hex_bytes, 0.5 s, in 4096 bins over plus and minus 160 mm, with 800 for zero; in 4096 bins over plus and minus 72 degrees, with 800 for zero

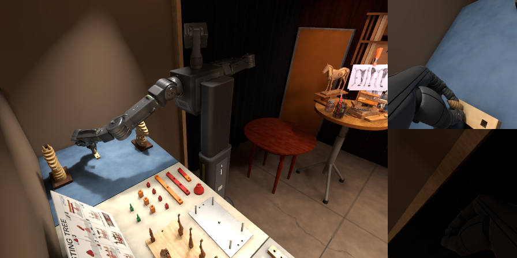R 47 560 1673, -1 100 0, -83 0 55, 0, tips 13 32 104, 14 47 105, 5 36 62, -8 34 55, -18 33 50. L -646 762 1028, 1 100 0, 16 0 -99, 3, tips 12 -28 105, 14 -50 106, 6 -37 54, -8 -33 49, -18 -33 44. Base. Camera 789, -1 51 86, 100 2 0

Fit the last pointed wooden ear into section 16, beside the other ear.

800800800800800800FFE800800800800800800800800800800800800800800800800800800800800800DB77FB86A8037EF78C8018008008188018018197F9800817800800800
